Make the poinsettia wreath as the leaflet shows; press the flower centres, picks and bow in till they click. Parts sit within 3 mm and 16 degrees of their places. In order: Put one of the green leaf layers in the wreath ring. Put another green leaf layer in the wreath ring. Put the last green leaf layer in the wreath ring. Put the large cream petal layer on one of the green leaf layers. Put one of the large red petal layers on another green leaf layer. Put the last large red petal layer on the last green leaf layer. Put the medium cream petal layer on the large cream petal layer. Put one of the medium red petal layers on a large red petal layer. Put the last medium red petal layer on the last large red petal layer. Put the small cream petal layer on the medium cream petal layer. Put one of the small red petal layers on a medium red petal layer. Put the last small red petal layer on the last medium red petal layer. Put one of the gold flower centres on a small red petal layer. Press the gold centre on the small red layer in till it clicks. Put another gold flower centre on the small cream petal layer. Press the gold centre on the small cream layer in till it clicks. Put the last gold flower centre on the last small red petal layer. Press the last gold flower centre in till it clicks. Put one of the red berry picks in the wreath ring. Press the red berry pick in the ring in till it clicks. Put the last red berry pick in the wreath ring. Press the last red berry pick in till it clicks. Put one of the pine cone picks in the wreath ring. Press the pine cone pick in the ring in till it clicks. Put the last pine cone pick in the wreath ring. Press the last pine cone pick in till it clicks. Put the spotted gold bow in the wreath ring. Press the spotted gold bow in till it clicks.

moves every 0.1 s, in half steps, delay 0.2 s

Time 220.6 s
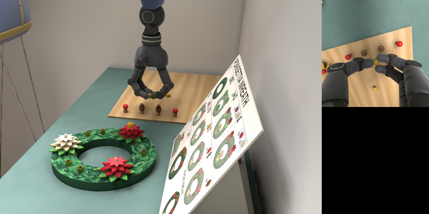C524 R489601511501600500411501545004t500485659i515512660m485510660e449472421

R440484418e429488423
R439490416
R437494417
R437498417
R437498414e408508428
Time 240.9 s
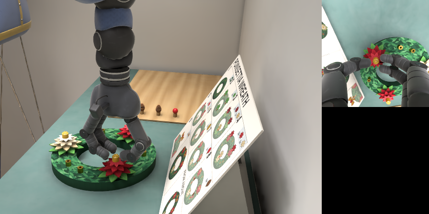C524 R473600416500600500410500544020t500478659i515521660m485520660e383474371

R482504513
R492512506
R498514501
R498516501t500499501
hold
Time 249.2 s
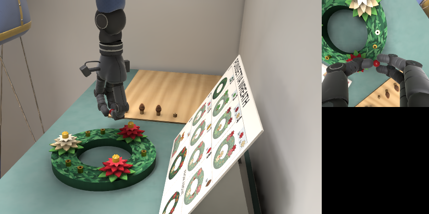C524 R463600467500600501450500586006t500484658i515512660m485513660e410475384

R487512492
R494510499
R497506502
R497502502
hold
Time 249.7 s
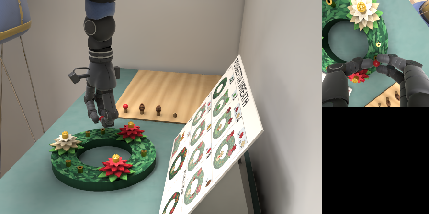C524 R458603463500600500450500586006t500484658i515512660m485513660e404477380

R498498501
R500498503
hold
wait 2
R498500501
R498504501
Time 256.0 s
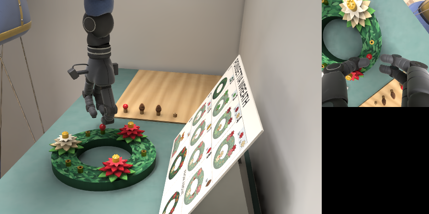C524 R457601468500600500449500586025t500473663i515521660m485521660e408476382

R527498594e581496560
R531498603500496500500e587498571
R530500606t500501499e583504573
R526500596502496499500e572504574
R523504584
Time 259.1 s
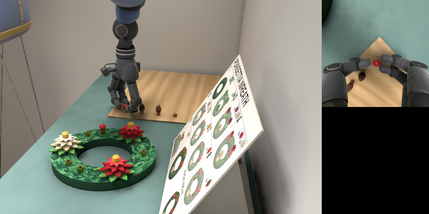C524 R470613510500600500445500583019t500478658i515520660m485520660e446482415

Ri500495500m500495500
Rt500503500i500495500m500495500
Rt500499500i500495500m500500499
Rt500500499i500499499m500499499
Rt500502498i500499499m500498499
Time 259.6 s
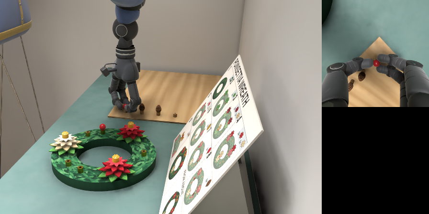C524 R470613510500600500445500583007t500484659i515513660m485513660e446482415

Ri500500499m500498500
hold
Ri500499499
hold
Rm500498499
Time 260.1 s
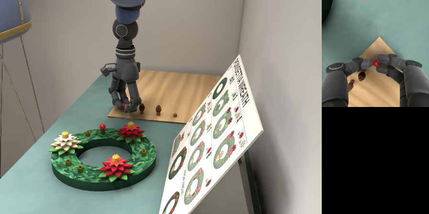C524 R470613510500600500445500583006t500483658i515512660m485512660e446482415

hold
hold
R498494501
R498490501
R500482503
R498474501
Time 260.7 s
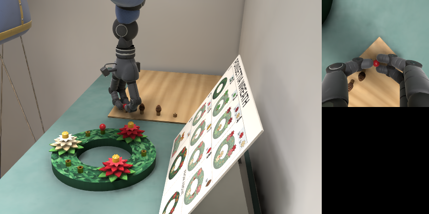C524 R470613510500600500445500583006t500483658i515512660m485512660e446482415

R497464495500498500500
R495458482
R490458458500496500500e462470460
R487462433498492501500
R483472414498492501500
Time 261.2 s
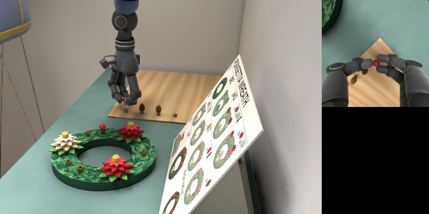C524 R470605508500600500444500583006t500483658i515512660m485512660e443478412

R481480401500492500500t500503499
R480488395500492500500i500498499e408494418
R481494396498492501500m500497498
R481496396498490501500
R481498396498490501500m500497499
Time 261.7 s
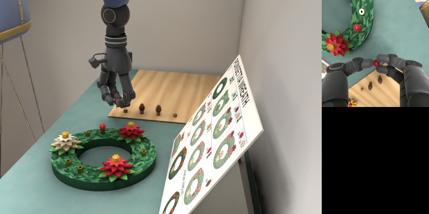C524 R465599483500600500438500578006t500484658i515512660m485512660e423473393

R481496396500492500500e399508439
R481498393499492498500e403506449
R478498393497492500500
R481496396498492501500
R480500395498492501500
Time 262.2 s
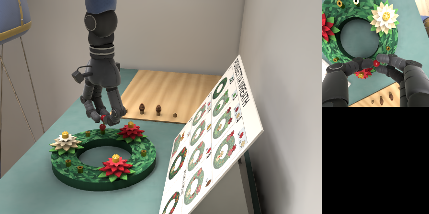C524 R460599454500600501431500572005t500484658i515512660m485512660e396474376

R481500396497492500500e412516469
R482502408497492500500e424514475
R484504425497494500500e445512485
R490508444497496500500
R494510463498496501500
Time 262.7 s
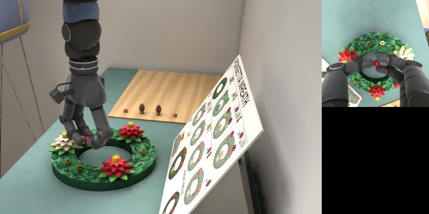C524 R455599425500600501426499567005t500484658i515512660m485512660e371479367

R496508483
R498508497
R500506503499500498500
R498504504
hold
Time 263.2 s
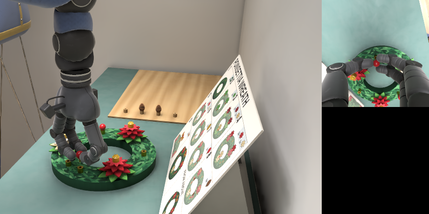C524 R453603416499600500424499565005t500484658i515512660m485512660e366480365

hold
hold
R498500501
R497504502
R497508502
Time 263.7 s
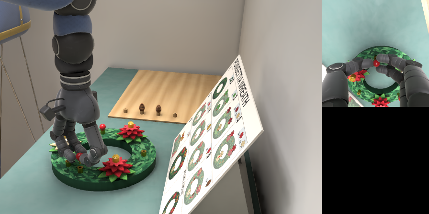C524 R453604416500600500424500565005t500484658i515512660m485512660e366481365

R497506502
R498502501
R500502503
R500502503
R498502501
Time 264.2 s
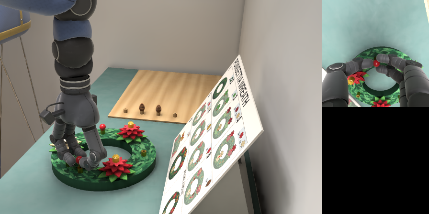C524 R453606416500600500424500565005t500484658i515512660m485512660e366481365

R497502502
R497504502
R498504501
hold
R498498504
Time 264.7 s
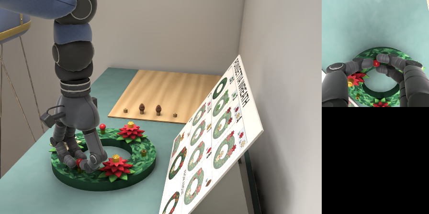C524 R453608416500600500424500565005t500484658i515512660m485512660e366482365

hold
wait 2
Rt500501500i500499500m500499500
Rt500499500i500501500m500501500
Rt500498500i500502500m500502500
Rt500497500i500503500m500503500
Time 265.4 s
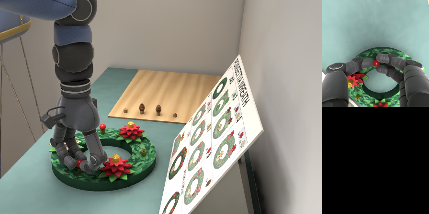C524 R453608416500600500424500565006t500484658i515512660m485512660e367482365

Rt500496500i500505500m500504500
Rt500495500i500507500m500507500
R498496501t500497500
Rt500499500
hold
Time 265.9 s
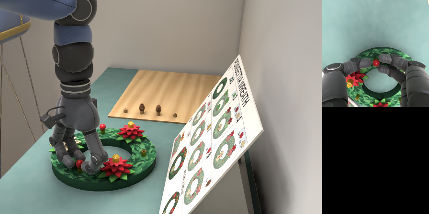C524 R453608416500600500424500565017t500478658i515518660m485518660e367482365

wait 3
R500488503
R500478503
R493474505
R489474508
R484482516
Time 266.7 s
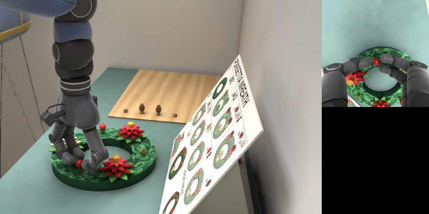C524 R453606416500600500424500565020t500478658i515520660m485521660e366482365

R478494521
R482508515
R493516507e503502500
R498518501e506498501
R498518501t500499502
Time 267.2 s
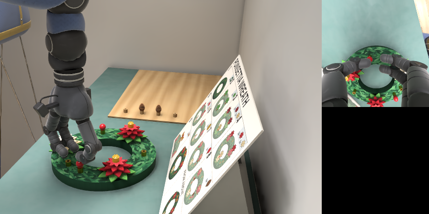C524 R449604419500600500424500565020t500478658i515520660m485521660e363482365

Rt500498504
Rt500497506
Rt500496507
R495512503
Rt500494508i500501500m500501500
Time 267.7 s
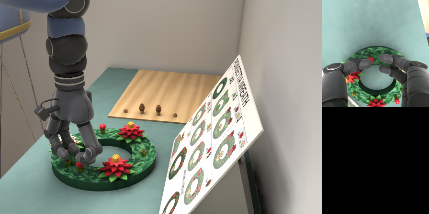C524 R450605419501600499424501565017t500481655i515520660m485521660e364481365

R495502503t500493508
R495486503t500492509
R500476510501502502500t500492508
R507470520
R516470537500504500500t500500499
R527474556500508500500t500504495
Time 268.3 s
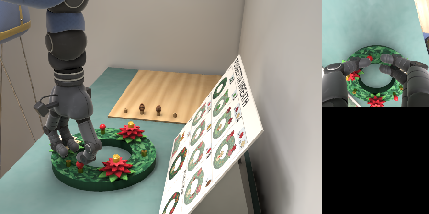C524 R450602419500600500424501565024t500474663i515521660m485521660e364481365

R537480574500510500500t500504495e574478521
R545484588500512500500e593476532
R548490593501512502500e596482535
R547494591501512502500e594488539
R546496593500512500500e594490544
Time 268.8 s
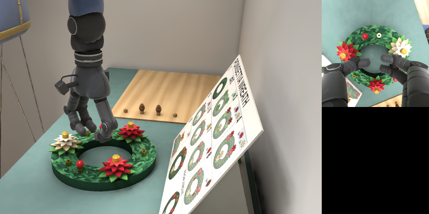C524 R459597436500600499430501571022t500477659i515521660m485521660e381475370

R546496593502510499500e591492549
R547496594502510499500e587494551
R547498594502512499500e585498555
R548496593500512500500
R548498593500512500500
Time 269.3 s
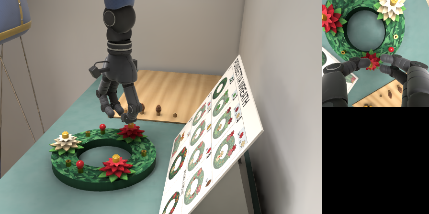C524 R472596461500600500438500578022t500477659i515521660m485521660e409472384

R547498591500512497500
R546500593500512497500e572506564
R546502593502512499500e571502570
R544506591502510499500
R539510580502510499500
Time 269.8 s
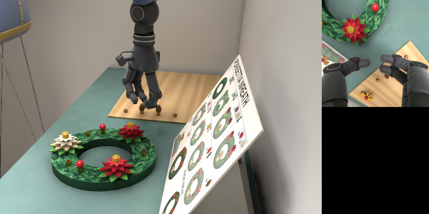C524 R486597486500600500447500585022t500477659i515521660m485521660e432471402

R533514565499508498500
R521518544499506498500
R511520526502504499500
R502516510
R498512504
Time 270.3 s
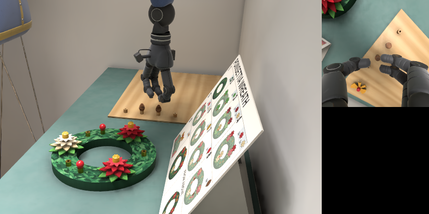C524 R496601505499600499455500589022t500477659i515521660m485521660e448475418

R497508502
R498504504
hold
R498498501
R498498501
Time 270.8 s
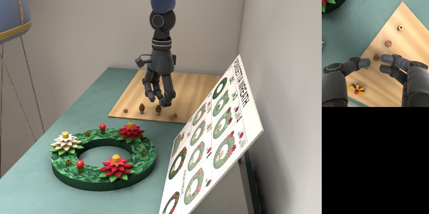C524 R497604506500600500456500590022t500477659i515521660m485521660e449477419

hold
hold
R497512502499502498500e503506505
R496528501
R497532502
R498526501500500500500
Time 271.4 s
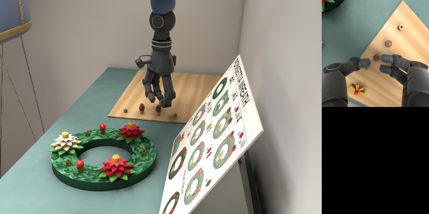C524 R497606506500600500456500590022t500477659i515521660m485521660e449478419

R498516501
R498506501
hold
hold
Rt500504500i500496500m500495500
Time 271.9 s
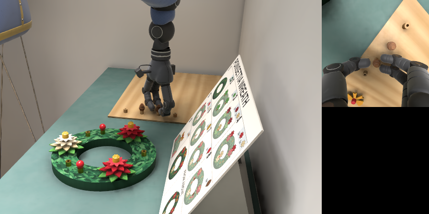C524 R497612506500600500456500590022t500477659i515521660m485521660e450482420

Rt500505500i500495500
Ri500495500m500495500
Rt500504500i500495500m500495500
Rt500503500i500496500m500496500
Rt500499499i500499500m500499499
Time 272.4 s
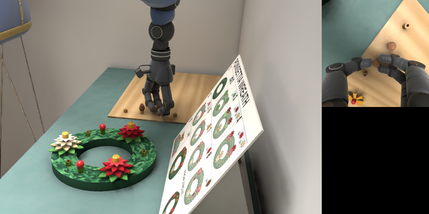C524 R497612506500600500456500590013t500481659i515516660m485517660e450482420

Rt500500498i500500499m500499498
Rt500503497i500498498m500497498
Rt500503498m500498499
Rt500503499m500497499
hold
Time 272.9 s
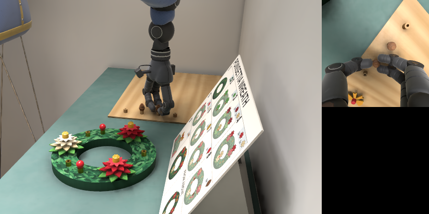C524 R497612506500600500456500590010t500482658i515514659m485514659e450482420

Ri500498500
hold
Rt500503499
R497494502i500498499
R497490502
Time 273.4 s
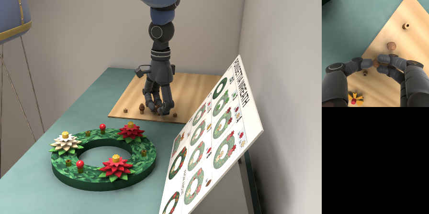C524 R497612506500600500456500590009t500482658i515514660m485514659e450482420

R500484503
R500478503
R496464501
R491454494
R480454485e480472475
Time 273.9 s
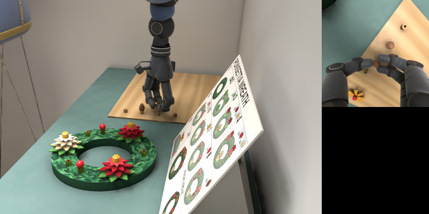C524 R497609506500600500456500590008t500483658i515514659m485514659e449480420

R468462471e471476466
R452474456e458486451
R439486445e447496439
R432492435e437498432
R426496430
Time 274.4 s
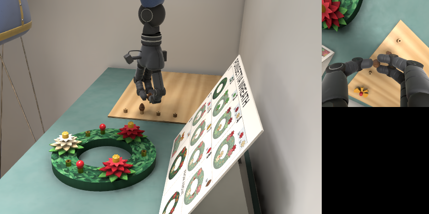C524 R488599498501600500456501590008t500483658i515514659m485514659e442474411

R423498429
R426496430
R424498431e417506434
R424498431e415502438
R428498433
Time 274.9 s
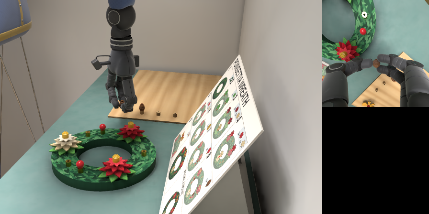C524 R468599478501600500456500590008t500483658i515514659m485514659e422474392

R436496440
R445500450i500497499m500497500
R459502463
R475510478
R486516490
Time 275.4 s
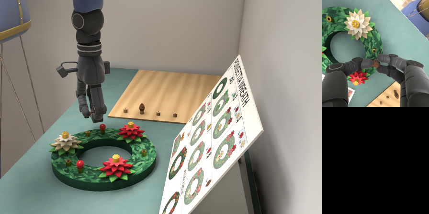C524 R451599461501600500456500590008t500483658i515513659m485514660e399476377

R493516497498502501500t500502500i500498499m500498499
R498512501
R500506503
hold
R497498502
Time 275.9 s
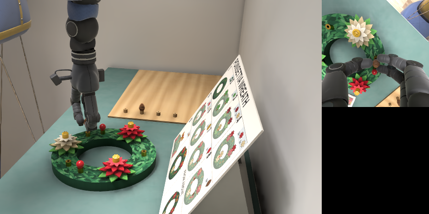C524 R449604459500600500457500590009t500482659i515513659m485514660e395479375

hold
hold
R500498503
hold
hold
R498498501
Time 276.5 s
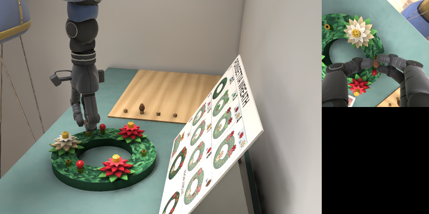C524 R449604459500600500457500590009t500482659i515513659m485514660e395479375

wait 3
R498498501
R498502501
R500504500
R501504502
R500502503
